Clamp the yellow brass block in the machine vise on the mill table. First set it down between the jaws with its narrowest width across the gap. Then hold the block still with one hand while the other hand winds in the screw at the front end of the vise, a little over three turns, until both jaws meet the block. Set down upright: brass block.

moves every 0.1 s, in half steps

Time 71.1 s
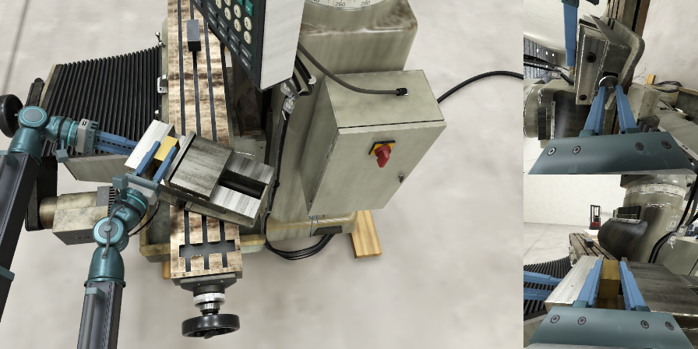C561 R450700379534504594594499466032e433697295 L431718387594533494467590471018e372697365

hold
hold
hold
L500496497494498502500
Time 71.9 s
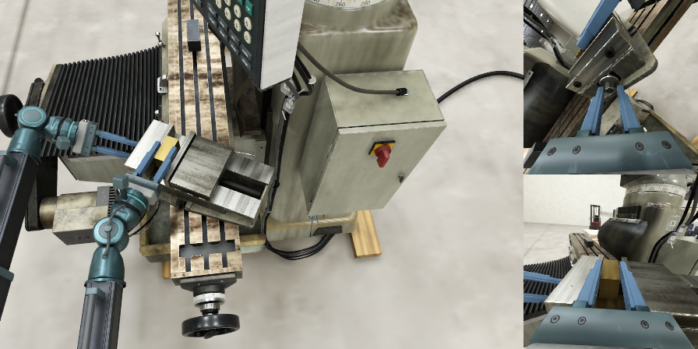C561 R451700379534504594594500466032e433697295 L430719386594534493474558423023e372697365

L502496496407466508500
L506496495414470508477
L505496496448482503500
L502496496483492500500
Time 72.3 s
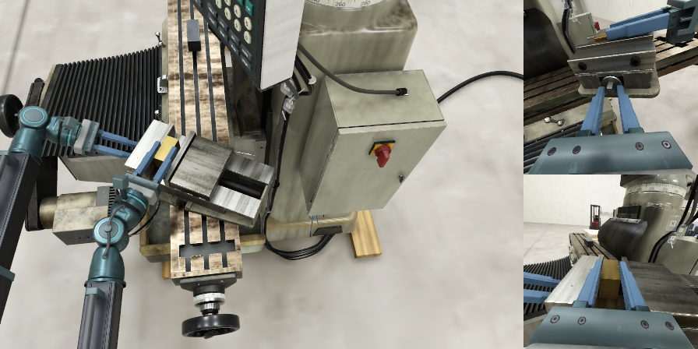C561 R451700379534504594594500466032e433697295 L431719386594534493488512401019e372697365

L500496497497498500500
hold
hold
L500496497507502500500
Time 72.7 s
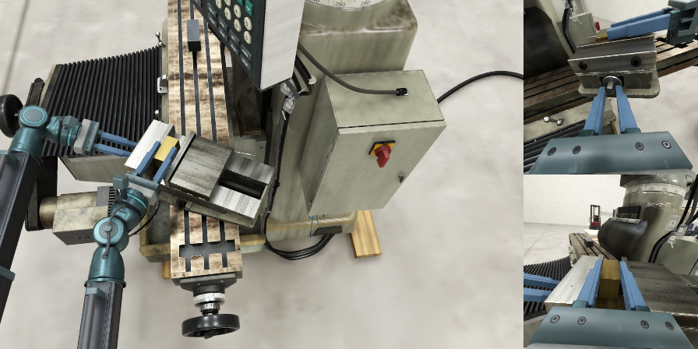C561 R451700379534504594594500466032e433697295 L431719386594534492487512401018e372697365

L500496497539512496500
L500494497574524493500
L502494496590532491500
L502494496595534491500
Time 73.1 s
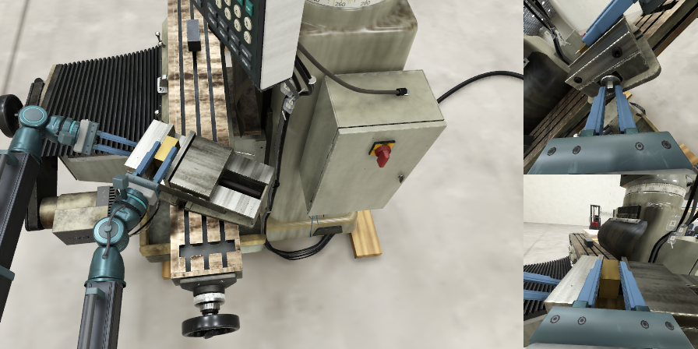C561 R451700379534504594594499466032e433697295 L430719387594534493472561426016e372697365

L504494495596534492500
L502494493589534493510
L502496493555524497506
hold
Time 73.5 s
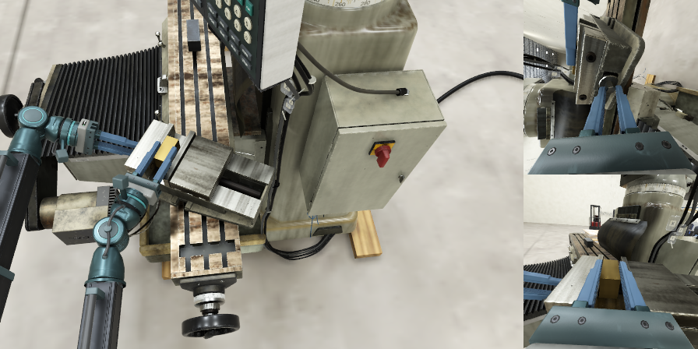C561 R451700379534504594594500466032e433697294 L430718387594533494467590470018e372697365

hold
L501498492501504502500
R502494496 L500496497
L499496498496498501500
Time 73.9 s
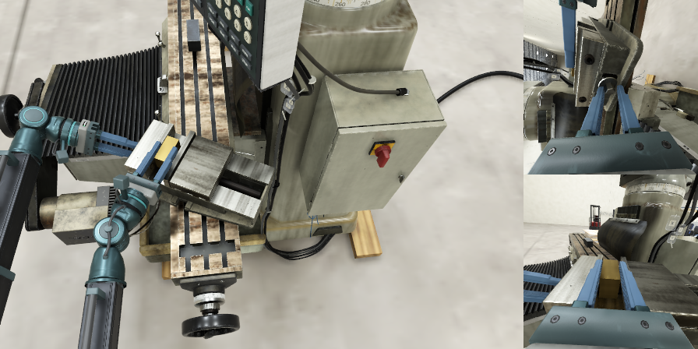C561 R451700379534504594594500466032e433697294 L431719386594533493466589471023e372697365

L496496498461486504500
L495496496426474507500
L498496497411468507500
L499496496407466508500
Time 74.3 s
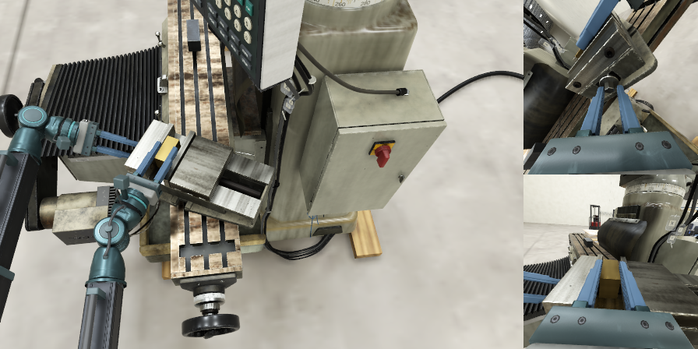C561 R451700379534504594594500466032e433697294 L430719387594534493473558423023e372697365

L502496496407466508500
L504494495416468507477
L504494495448480503500
L502494496481492501500
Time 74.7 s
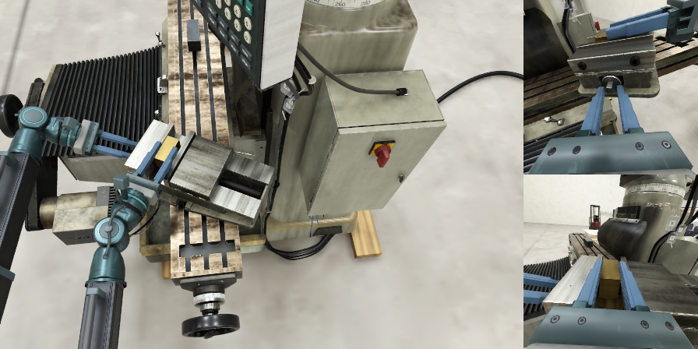C561 R451700379534504594594500466032e433697294 L430719386594534493488511401023e372697365

hold
hold
hold
L500494497507502500500
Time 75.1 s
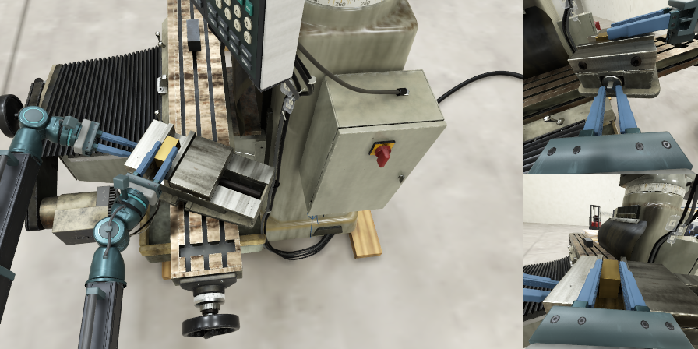C561 R451700379534504594594499466032e433697294 L431719386594534492488512401018e372697365

L500494497539514496500
L500494497574526493500
L502494496590532491500
L504494495593534492500
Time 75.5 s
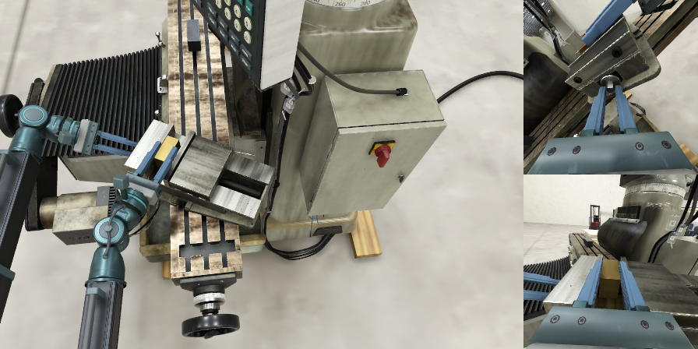C561 R451700379534504594594500466032e433697294 L430719387594534493472562426016e372697366

L502494493595534491500
L502494493589532493510
L501494492555522497506
L501496492520512500500
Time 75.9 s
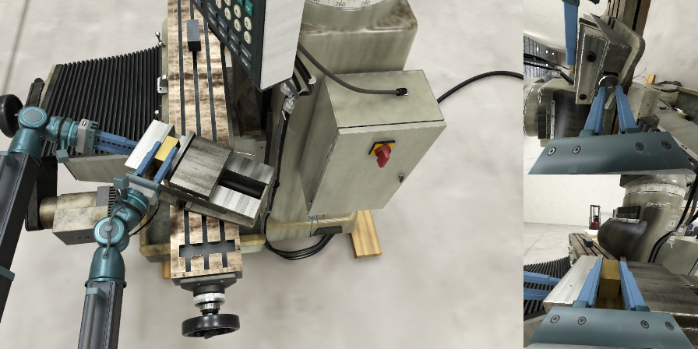C561 R451700379534504594594499466032e433697294 L431718387594533494467590470018e372697365

hold
hold
hold
L499496498494498502500
